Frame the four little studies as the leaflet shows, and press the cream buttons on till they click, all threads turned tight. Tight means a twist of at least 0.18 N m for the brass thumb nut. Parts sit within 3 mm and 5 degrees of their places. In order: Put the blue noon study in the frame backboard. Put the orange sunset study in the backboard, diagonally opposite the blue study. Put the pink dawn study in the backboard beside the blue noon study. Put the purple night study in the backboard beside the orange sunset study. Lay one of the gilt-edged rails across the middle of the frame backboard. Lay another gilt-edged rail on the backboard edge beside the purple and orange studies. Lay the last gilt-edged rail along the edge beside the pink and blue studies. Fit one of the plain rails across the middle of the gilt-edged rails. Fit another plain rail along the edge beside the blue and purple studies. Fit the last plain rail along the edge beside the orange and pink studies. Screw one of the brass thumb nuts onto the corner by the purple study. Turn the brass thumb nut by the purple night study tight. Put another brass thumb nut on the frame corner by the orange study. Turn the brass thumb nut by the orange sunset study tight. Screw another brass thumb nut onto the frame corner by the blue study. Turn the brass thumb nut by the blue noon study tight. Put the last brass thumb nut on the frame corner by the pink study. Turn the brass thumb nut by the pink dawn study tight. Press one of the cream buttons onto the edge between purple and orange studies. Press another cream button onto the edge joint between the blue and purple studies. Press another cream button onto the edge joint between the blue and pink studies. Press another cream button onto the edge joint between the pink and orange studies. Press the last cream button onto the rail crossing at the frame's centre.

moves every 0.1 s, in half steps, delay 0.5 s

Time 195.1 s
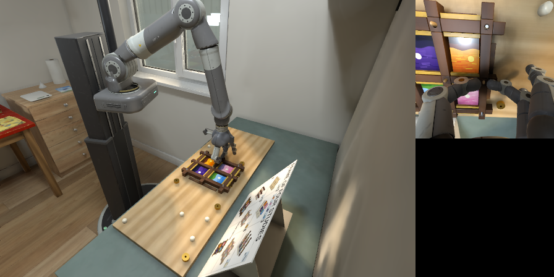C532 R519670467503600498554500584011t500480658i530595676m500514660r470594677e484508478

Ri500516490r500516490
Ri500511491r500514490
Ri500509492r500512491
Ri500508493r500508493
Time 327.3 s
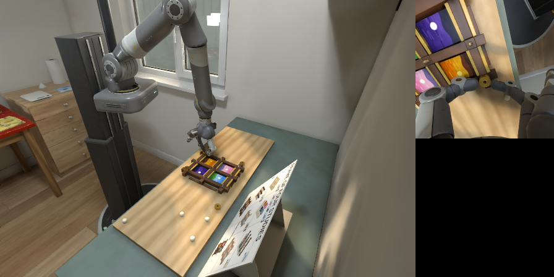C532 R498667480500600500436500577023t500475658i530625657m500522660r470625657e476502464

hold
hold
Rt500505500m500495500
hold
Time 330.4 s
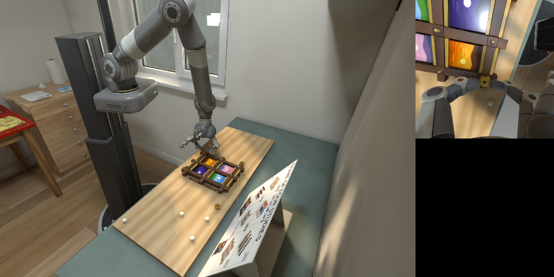C532 R498666480500600501414500550018t500479658i530626655m500520661r470626655e475503459

R500502500500608500500
R500500500500608500500
R500500500500608500500
R500502500500608500500
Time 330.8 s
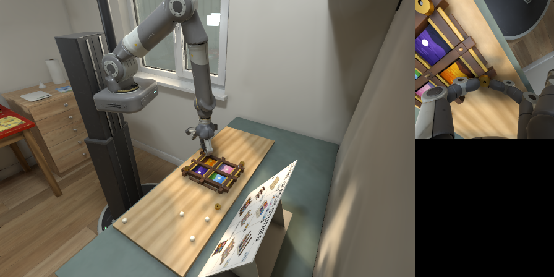C532 R498666480500600500478500597018t500479659i530626655m500520661r470626655e477501471

R500502500500608500500
R500500500500608500500
R500500500500608500500
R499502498500608500500
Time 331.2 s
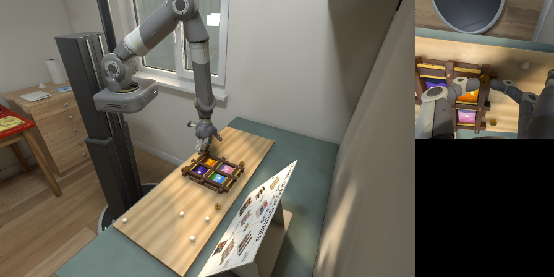C532 R498667480500600499557500582018t500479659i530626655m500519661r470626655e479500477

R500502500500608500500
R500500500500608500500
R500500500499606498500
R498502501499606498500
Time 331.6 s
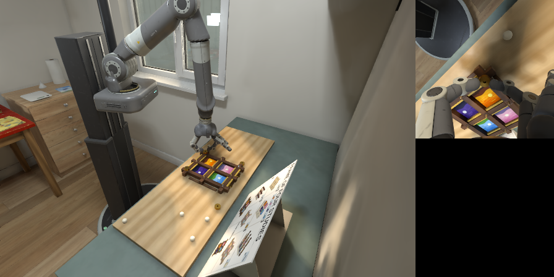C532 R498667480500600499599500512018t500478659i530626655m500519661r470626655e479500481

R498502501500608500500
R500500500500608500500
R500500500500608500500
R498502501500608500500
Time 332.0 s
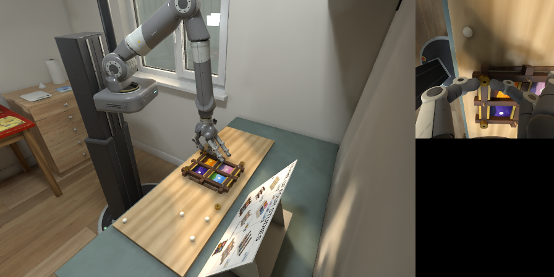C532 R498667480499600500575501434018t500478659i530626655m500519661r470626655e480501484

R500502500500608500500
R500500500500606500500
R500500500500606500500
R500502500500606500500
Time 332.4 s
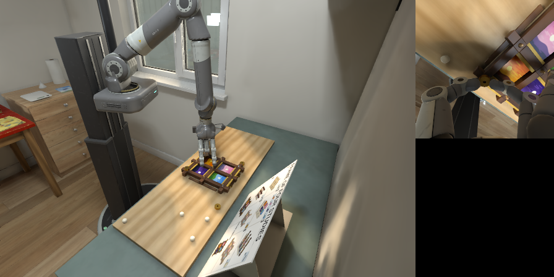C532 R498667480500600500502500400018t500479659i530626655m500519661r470626655e480501488

R501502502498608501500
R501502502498608501500e505514560
R501500502500608500500
R500500500500604500500
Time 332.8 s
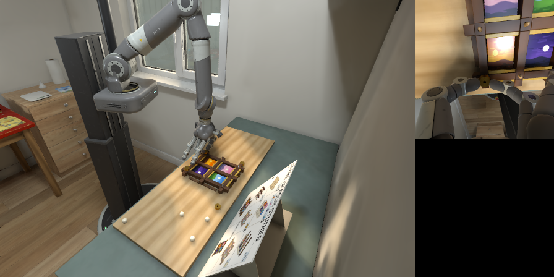C532 R498667480500600501427501432018t500479659i530626655m500519661r470626655e481501493

R500500500500588500500
R500500500500568500500
R502500499500538500500
hold
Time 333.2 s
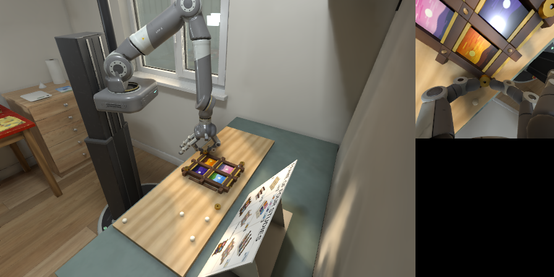C532 R498667480500600500400500508018t500479659i530626655m500519661r470626655e482503505

hold
hold
Rt500507497m500488495
Rt500499500m500499500
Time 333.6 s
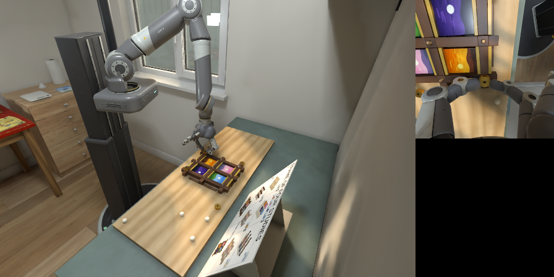C532 R498667480501600500423500564018t500479659i530626655m500519661r470626655e482506514

Rt500498500m500501500
Rt500497500m500503500
R500502500t500496500m500504500
hold
Rm500501500
Rt500500499i500499501r500499501
Rm500499499
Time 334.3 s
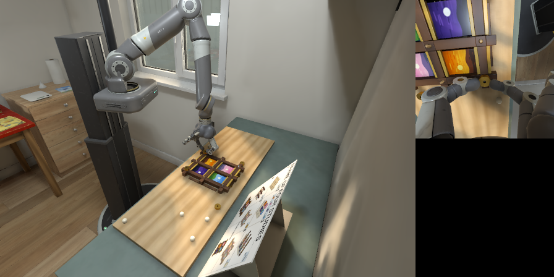C532 R498667480501600500425500566018t500478659i530626655m500520661r470626655e482506515

Rr500499501
R500500500500484500500t500501500i500499501
R500500500500458500500
R500500500500430500500
R500500500500408500500
R500500500500396500500
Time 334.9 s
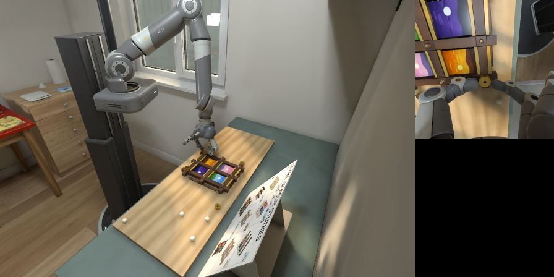C532 R498667480501600500424500565025t500475658i530626656m500523661r470626656e482507515

R500498500500392500500e496486445
R499498498501392502500
R499500498501392502500
R500500500500392500500
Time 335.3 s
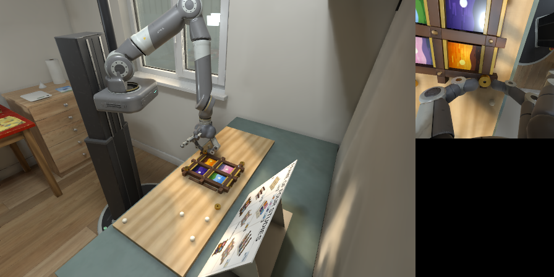C532 R498667480500600500408500540024t500476658i530625657m500523660r470625656e482505511

R500500500500392500500
R500500500500392500500
R500500500500394500500
R500500500500394500500
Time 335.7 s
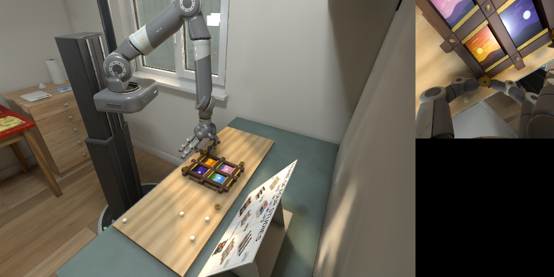C532 R498667480500600500408500460024t500476658i530625657m500523660r470625656e481502500

R500500500501394502500
R500500500501392502500
R500500500500392500500
R500498500500392500500
